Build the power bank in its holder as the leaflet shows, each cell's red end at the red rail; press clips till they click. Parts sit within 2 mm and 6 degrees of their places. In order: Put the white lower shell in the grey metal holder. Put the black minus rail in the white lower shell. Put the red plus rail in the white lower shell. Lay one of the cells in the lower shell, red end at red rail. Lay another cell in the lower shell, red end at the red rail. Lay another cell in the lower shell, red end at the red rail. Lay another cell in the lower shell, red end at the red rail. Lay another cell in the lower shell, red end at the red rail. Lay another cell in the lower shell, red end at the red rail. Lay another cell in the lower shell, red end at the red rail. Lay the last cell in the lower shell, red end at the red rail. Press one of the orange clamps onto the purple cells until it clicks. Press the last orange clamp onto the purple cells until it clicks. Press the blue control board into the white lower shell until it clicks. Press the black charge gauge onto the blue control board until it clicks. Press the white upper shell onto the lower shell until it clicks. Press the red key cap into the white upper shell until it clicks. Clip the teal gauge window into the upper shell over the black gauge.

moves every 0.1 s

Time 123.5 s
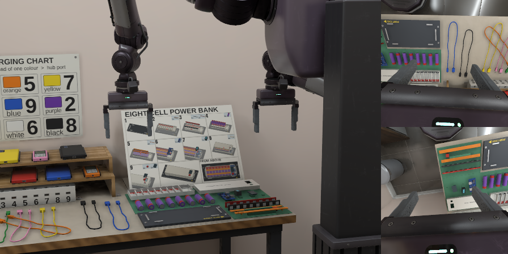C511 R564588688500600501402500480110e622561623 L453585658500600500402500480110e456467599

R501499499 L501499499
B504500502
B513500508
L501499500 B525500515
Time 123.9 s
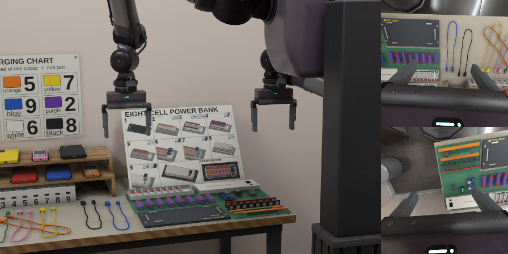C511 R561587690500600501402500478110e620561626 L452584658500600500402500478110e456467601

B532500520
B533500520
B528500517
B518500511
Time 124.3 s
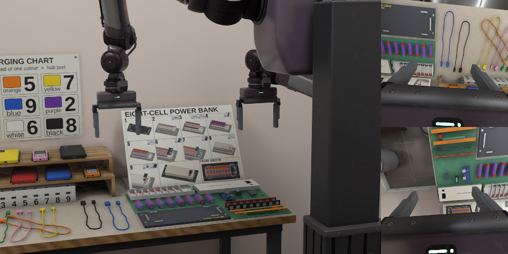C511 R551588705500600500404500472110e615561642 L443586666500600499404500473110e452467607

hold
hold
hold
hold
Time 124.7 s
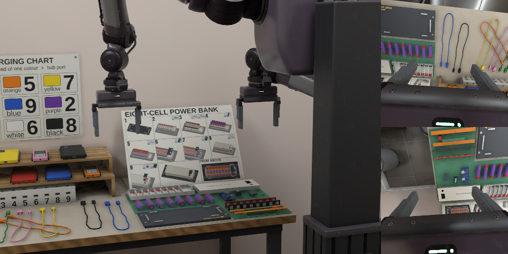C511 R552587701500600501404500472110e614562643 L444584663500600501404500472110e451467606

hold
hold
hold
hold
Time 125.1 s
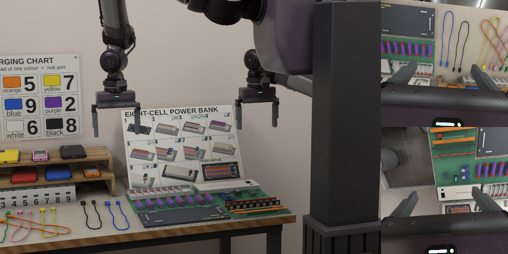C511 R551588704500600500404500472110e614561644 L443585665500600500404500473110e451467607

hold
hold
R506498505500503500500
R511497512500506500500
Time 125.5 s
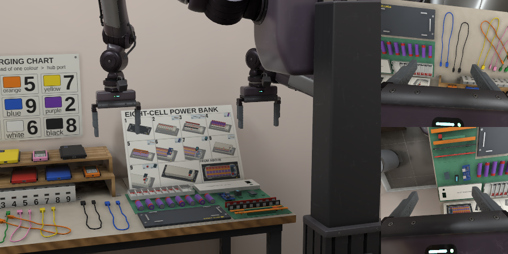C511 R553587705500600501403500475110e614561644 L444585664500600500404500473110e451467607

R517496519500509500500
R524494525500513500500
R530492529500516500500
R533491531500517500500
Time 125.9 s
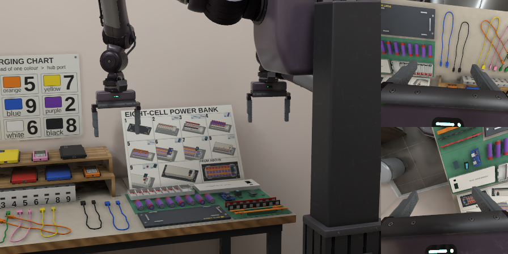C511 R563585717500600500400500496110e616560648 L444585665500600500404500473110e451467607

R534491530500517500500
R535491530501517500500 L501499499
R537492530501517500500
R538491528500518500500
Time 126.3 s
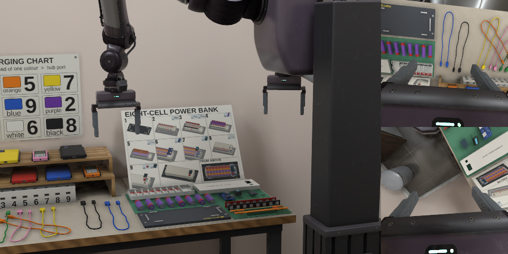C511 R578581732500600500403500523110e618559655 L444585665500600500404500473110e451467607

R541491525500518500500
R543492523500517500500
R545491522501517500500
R545491520501517500500e504494512
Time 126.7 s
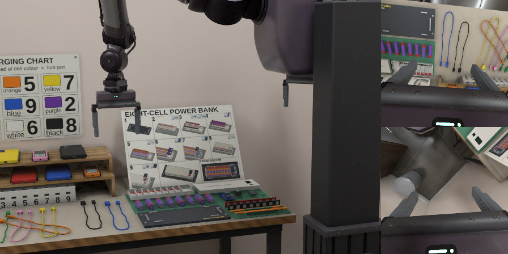C511 R597577743500600501413500549110e623556662 L444585665500600500404500473110e451467607

R546492519500517500500e496494510
R546494517500517500500e498494512
R543494515501516500500e505494513
R538493512501514499500e510493512
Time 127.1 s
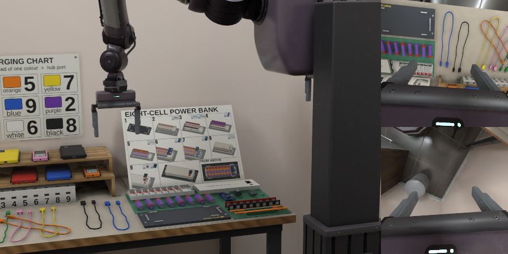C511 R616574751500600501428499569110e623554666 L444585665500600500404500473110e451467606

R528494508500510499500e510494510
R519496505500506500500e508496508
R509498502
hold
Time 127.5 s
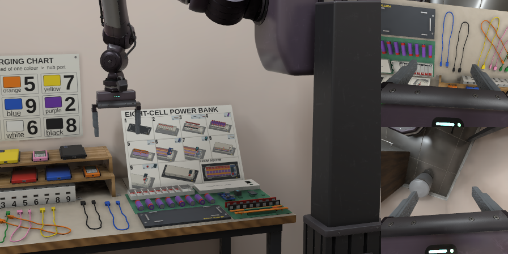C511 R623573754500600501433499575110e626553669 L444585665500600500404500473110e451467606

hold
hold
hold
R502500499 L503498498
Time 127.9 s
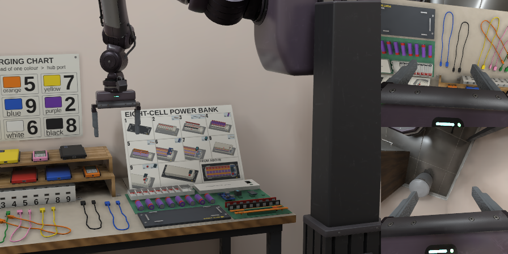C511 R622573754500600501433499574110e626553669 L444585665500600500404500473110e451467606

hold
L502498498
hold
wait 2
L500499499
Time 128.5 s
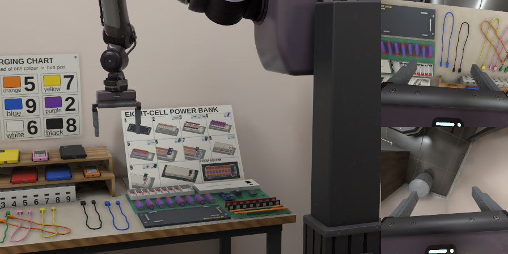C511 R623573754500600501433500574110e626553669 L444585664500600500404500473110e451467606

L498498497
L495497495
L492497493501499500500
L490497491501498500500
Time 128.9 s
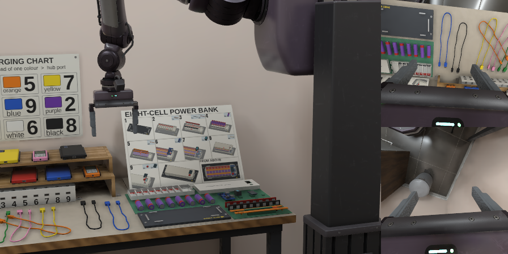C511 R623573754500600501433500574110e626553669 L442584663500600500404501472110e451467604

L487498489501498500500
L486499487502498499500
L486500485502498499500
L487501483501498499500
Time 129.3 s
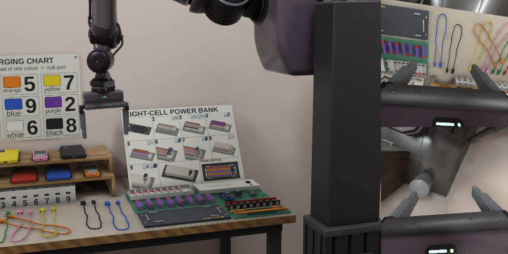C511 R622573754500600501433500574110e626553669 L435584657502600503405503469110e450470596

L488503482501498498500
L491506482502499496500
L495510482503500495500e498515483
L499513482503500495500e498520482
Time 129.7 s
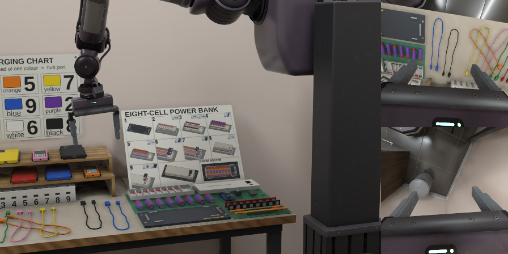C511 R623573754500600501433499574110e626553669 L431588650507600506406509468110e449475588

L505516484502501494500e498524484
L511519488503503493500e498528486
L518522492504505492500e499532487
L524524496504506491500
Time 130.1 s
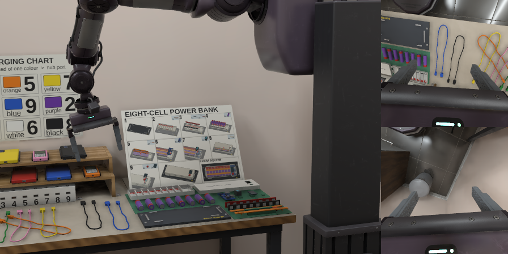C511 R622573754500600501433499574110e626552669 L435597645519598511406521473110e449485582

L531525502504508491500
L536525508505510491500e501538503
L540523515506512491500e503536508
L545521522507514490500e503536516
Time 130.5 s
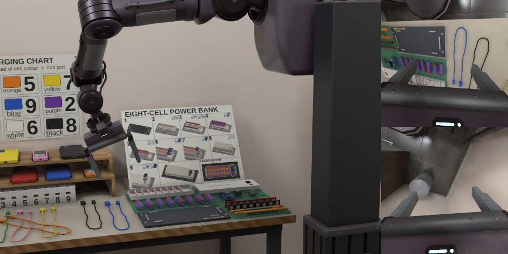C511 R622573754500600501433499574110e627552669 L449608650534593514407536489110e449501582

L548519523506516491500e504535522
L549514527507518492500e506532525
L550510529508519493500e506527530
L548506531508520494500e507521534
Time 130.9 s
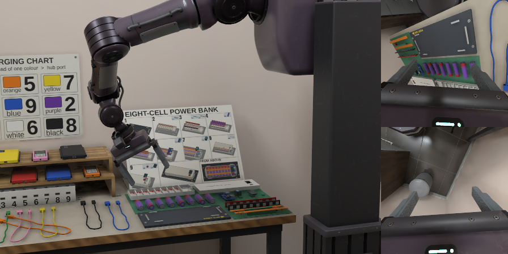C511 R623573754500600501433500574110e627553669 L470615663550586513414547519110e451514593

L547502531508521496500e508517538
L544499530508522498500e509512540
L537497529508522499500e510507541
L528497528508522502500e511504542
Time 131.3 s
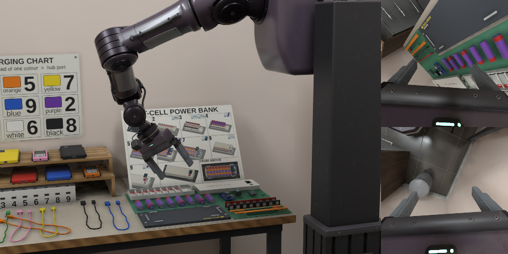C511 R623573754500600501433500574110e627553669 L489616677557582505428546552110e454519610

L517499526507520506500e511498541
L507501525506519510500e512494540
L497500526506518513500e512490538
L490498526506517514500e512486535
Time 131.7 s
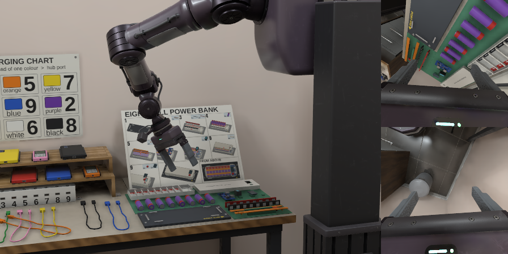C511 R623573754500600501433500574110e627553669 L492616690545589497443531576110e458516626

L485495526506516514500e513486532
L483492525505514514500e514487531
L481490524504513514500e514484527
L481488523504512513500e513484524
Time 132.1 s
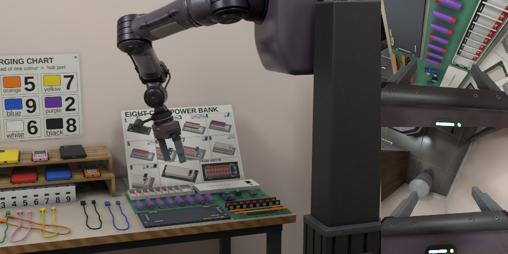C511 R623573754500600501433499574110e627553669 L484613701524597496457514589110e463509639

L481487522504510512500e512486520
L482486519504508511500e510487516
L485486516503507510500e510489514
L488488513502506508500e511491514
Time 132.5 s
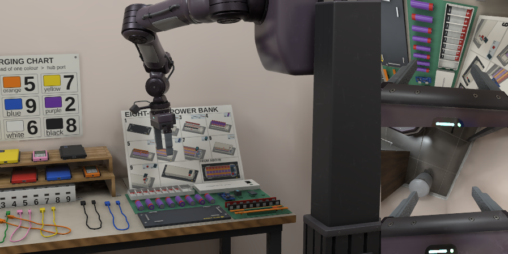C511 R623573754500600501433499574110e627553669 L475608710507600498468504595110e466503645

L490490509502504506500
L494493506501503504500
L497496502
hold
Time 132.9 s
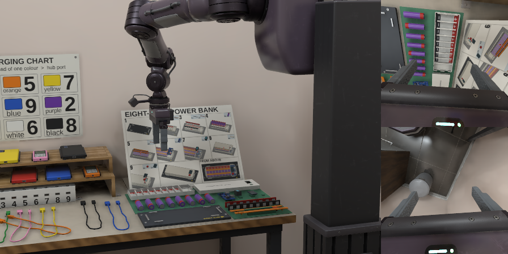C511 R623573754500600501433499574110e627553669 L472605714500600499473501596110e468501648

hold
hold
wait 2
L501500498
hold
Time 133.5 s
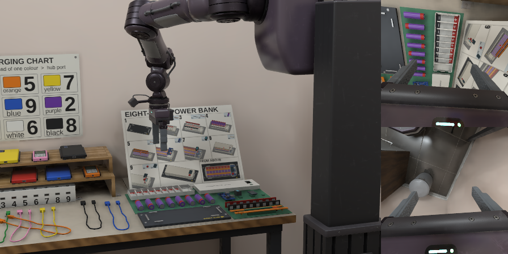C511 R623573754500600501433499574110e627553669 L472605713500600499473501596110e467501648

hold
hold
L500499498501500501484
hold
L501499499500500500500
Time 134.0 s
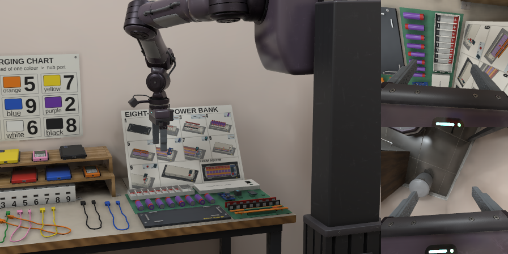C511 R623573754500600501433499574110e627553669 L472605713500600500473500596110e467501647

hold
hold
hold
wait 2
R501500498
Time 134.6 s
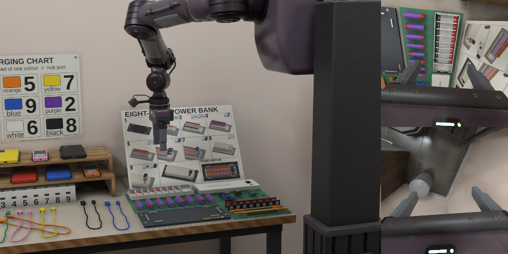C511 R623573754500600501433499574110e627553669 L472605714500600500473500596094e467501647

R501505499e499504503 L500504498e503506503
R500511499e499511503 L501511498e503513503
R500517499e500517503 L501518499e504520504
R501522499e501519502 L500522500e505523504
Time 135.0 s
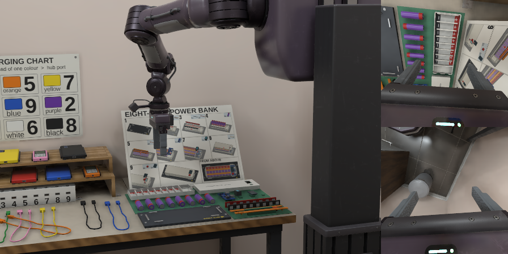C511 R623578754500600501433499574110e626558669 L472610713500600500473500596094e467506648

R501525499e501519501 L501524499e505524504
R500521499e500518502 L501520498e504522503
R500518498e500518503 L501518498e503521503
R501519498e500519503 L501519499e504522503
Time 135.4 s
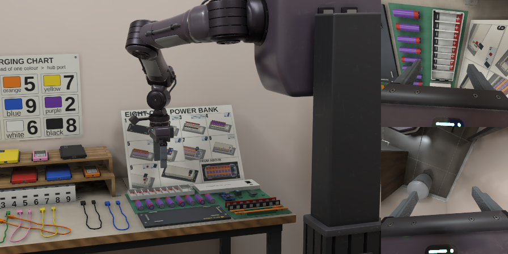C511 R623588754500600501433499574110e627567668 L472621713500600500473500596094e468515648

R501520499e500519503 L500519499e504522503
R500520499e500518503 L500520499e503522503
R500519499e500518503 L501518499e503521503
R501519499e500518503 L501518498e503521503
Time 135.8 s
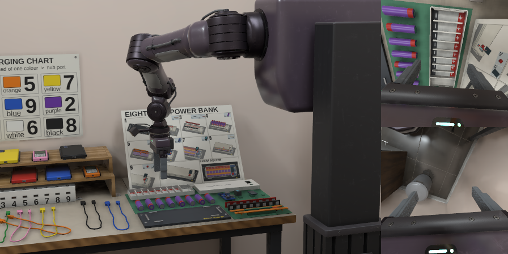C511 R623598754500600501433500574110e627576668 L472630713500600500473500596094e468525648

R501519499e500518503 L500519498e503521503
R500518499e500518503 L500518498e503521503
R500513499e500517505 L501513499e502518502
R501506499e500510505 L501506499e502511502
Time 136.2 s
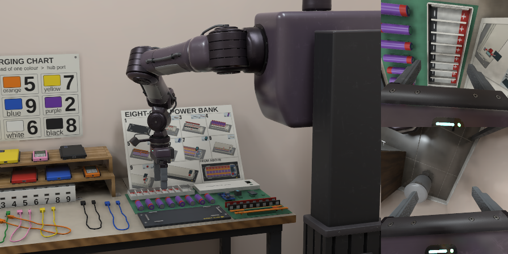C511 R623606754500600501433500574110e627585669 L472638713500600500473500596094e467533648

hold
hold
hold
hold
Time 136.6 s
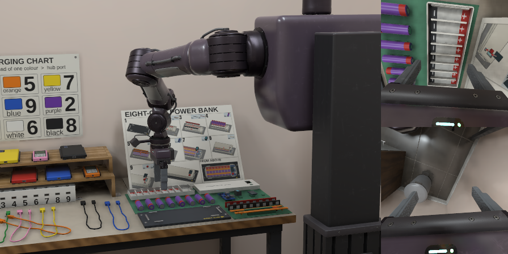C511 R623606754500600501433499574110e627586669 L472638713500600500473500596094e467534647

hold
L500505499
L500509499
L501512499
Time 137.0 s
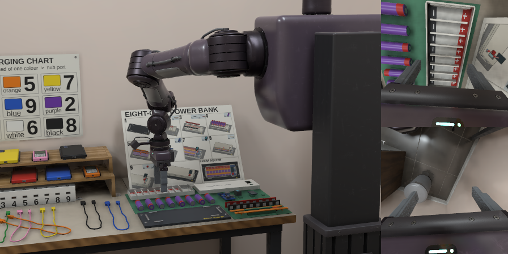C511 R623606754500600501433499574110e626586669 L472640713500600500473500596094e468535648

L501512499
L501508499
L500503499
L500501499
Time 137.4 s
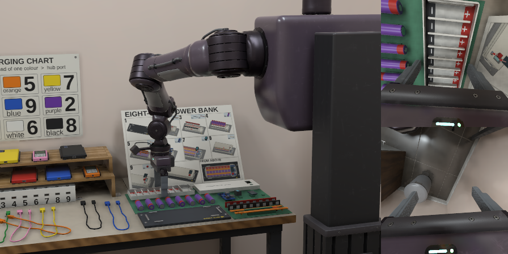C511 R623606754500600501433499574110e627586669 L472644714500600500473500596094e469537649

hold
hold
L501498499500500500474
hold
